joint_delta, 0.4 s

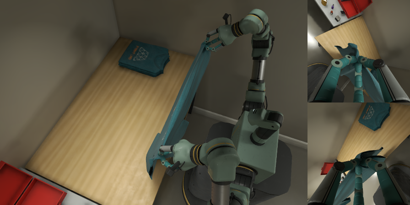R joints 163 48 -95 92 -119 133 -3, 370 -298 561, 71 1 -71, -71 1 -71, 2, tips 0 -5 146, 6 8 146, -11 6 144. L joints 160 48 -92 91 -123 135 -5, 379 298 562, 71 0 -70, 70 -1 71, 1, tips 0 4 146, 7 -8 146, -8 -6 141. Torso joints 265. Base. Camera 295 541 1297, 22 -50 -84, -93 -37 -3

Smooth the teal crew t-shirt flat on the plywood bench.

R493498500497499496501531t500529479i469477469m530483475 L493500499497499495500526t500473480i469523469m521514483 B460488500
